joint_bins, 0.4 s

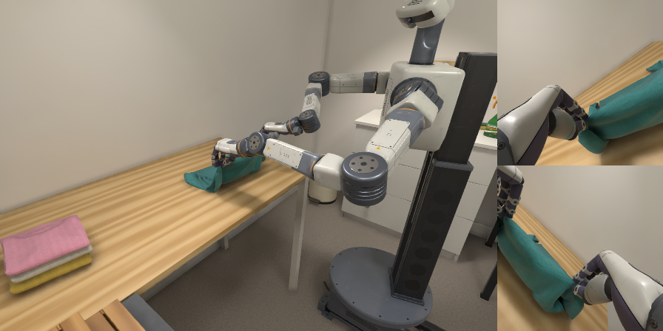R joints 86 4 -108 100 -163 88 -72, 576 93 896, 49 1 -87, 87 2 49, 0, tips 15 39 124, 21 53 126, 4 52 126, -13 47 122, -28 49 110. L joints 39 62 -46 99 45 -26 26, 654 318 897, 47 -14 -87, -83 25 -49, 0, tips 14 -39 124, 22 -50 126, 4 -50 125, -13 -47 122, -28 -49 110. Torso joints 642. Base. Camera 232 1142 1315, 33 -85 -42, -93 -36 1

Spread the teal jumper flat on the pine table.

121 116 118 130 133 137 141 0 128 128 128 128 128 128 128 128 128 128 128 128 128 128 128 108 142 128 137 126 141 133 2 128 128 128 128 128 128 128 128 128 128 128 128 128 128 128 128 128 128 128
